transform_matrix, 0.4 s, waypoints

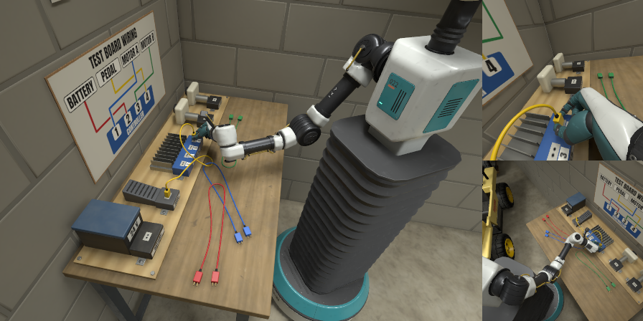R 555 -428 78, 63 -41 -66, -54 -84 1, 6, tips 16 31 124, 16 61 126, 7 45 62, -10 43 56, -22 42 51. Base. Camera 733 465 782, -30 -67 -68, -93 36 6
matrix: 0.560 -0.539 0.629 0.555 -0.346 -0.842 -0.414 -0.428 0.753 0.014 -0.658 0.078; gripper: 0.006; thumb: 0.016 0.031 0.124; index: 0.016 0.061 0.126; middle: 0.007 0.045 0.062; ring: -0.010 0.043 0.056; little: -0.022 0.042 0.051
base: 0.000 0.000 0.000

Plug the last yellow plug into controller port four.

matrix: 0.582 -0.502 0.640 0.555 -0.327 -0.865 -0.380 -0.428 0.745 0.012 -0.667 0.069; gripper: 0.000; thumb: 0.019 0.071 0.105; index: 0.023 0.022 0.103; middle: 0.007 0.045 0.063; ring: -0.011 0.042 0.056; little: -0.022 0.041 0.052
